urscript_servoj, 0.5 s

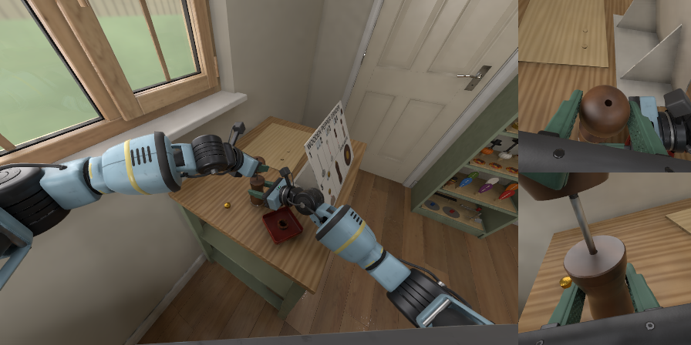R joints 55 20 -42 88 -121 32 -25, 609 -11 80, 58 75 -33, 79 -61 0, 46. L joints 106 27 -89 98 -128 45 41, 608 -18 197, 56 -53 -63, -69 -72 0, 54. Torso joints 432. Base. Camera 182 -3 567, 72 -3 -69, -4 -100 0
servoj([0.9574, 0.3483, -0.7388, 1.5436, -2.1116, 0.5524, -0.4422]) # right
rq_move(148) # right
servoj([1.8448, 0.4634, -1.5604, 1.7022, -2.2334, 0.7818, 0.7096]) # left
rq_move(130) # left
set_torso([0.432])
set_base([0.000, 0.000, 0.0000])

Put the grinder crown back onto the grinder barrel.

servoj([0.9588, 0.3476, -0.7395, 1.5412, -2.1105, 0.5539, -0.4426]) # right
rq_move(171) # right
servoj([1.8120, 0.4611, -1.5644, 1.6926, -2.2685, 0.7656, 0.7150]) # left
rq_move(153) # left
